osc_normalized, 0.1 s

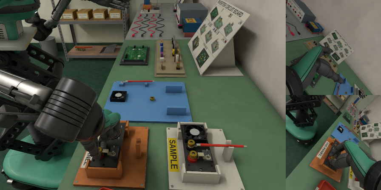R 276 -611 56, 0 0 -100, 29 96 0, 6, tips 14 36 124, 24 57 125, 5 58 125, -10 43 56, -22 42 51. L 447 10 268, 41 -88 -21, -88 -45 13, 96, tips 15 12 123, 21 -106 124, 4 -106 125, -13 -107 122, -28 -104 102. Camera 300 -926 399, 21 80 -56, 96 -27 -3

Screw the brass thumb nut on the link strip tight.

[0.000, 0.000, 0.000, 0.000, -0.002, 0.213, 1.00, -0.006, -0.007, 0.005, 0.000, 0.000, 0.000, -0.002, 0.007, 0.002, 0.001, -0.001, 0.011, -0.001, -0.002, 0.007, 0.000, 0.000, 0.000, 0.000, 0.000, 0.000, -1.00, 0.000, 0.000, 0.000, 0.000, 0.000, 0.000, 0.000, 0.000, 0.000, 0.000, 0.000, 0.000, 0.000, 0.000, 0.000]
